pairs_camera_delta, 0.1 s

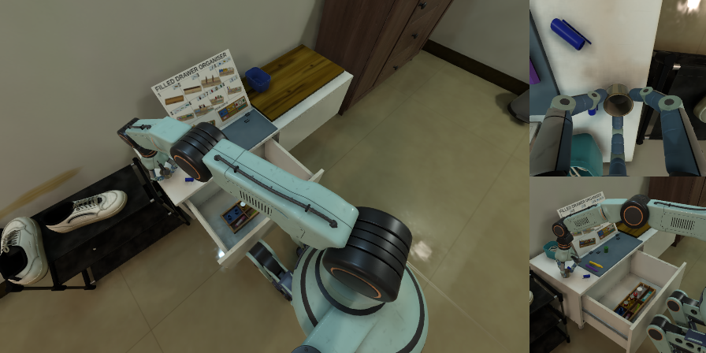R -424 -21 874, -6 46 89, -97 17 -15, 38, tips 0 -26 146, 23 14 146, -24 14 146. Base. Camera 1048, 0 -46 -89

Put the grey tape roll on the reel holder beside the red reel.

position x=+15 y=-12 z=-18 grip=-15 thumb thumb_x=+0 thumb_y=+9 thumb_z=-3 index index_x=-12 index_y=-7 index_z=-5 middle middle_x=+12 middle_y=-6 middle_z=-4 | base forward=+0 left=+0 turn_left=+0.0
